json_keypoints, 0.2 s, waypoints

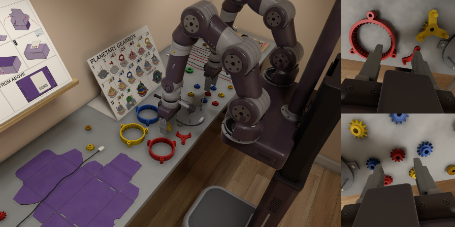R 357 -215 61, -1 0 -100, -2 -100 0, 56. L 349 182 89, 0 1 -100, 1 -100 -1, 56. Base. Camera -90 928 948, 37 -64 -67, -83 -56 7
{"right": {"points": [359.0, -214.4, 180.8, 358.3, -176.7, 60.7, 356.5, -252.6, 60.9]}, "left": {"points": [348.9, 180.9, 209.1, 349.0, 143.8, 88.9, 348.2, 219.8, 89.4]}, "base": [0.0, 0.0, 0.000]}

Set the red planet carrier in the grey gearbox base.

{"right": {"points": [358.4, -215.0, 180.3, 358.1, -177.0, 60.3, 356.3, -253.0, 60.3]}, "left": {"points": [341.2, 139.6, 187.5, 341.6, 101.4, 67.5, 340.9, 177.4, 67.4]}, "base": [-0.1, -0.1, 0.000]}
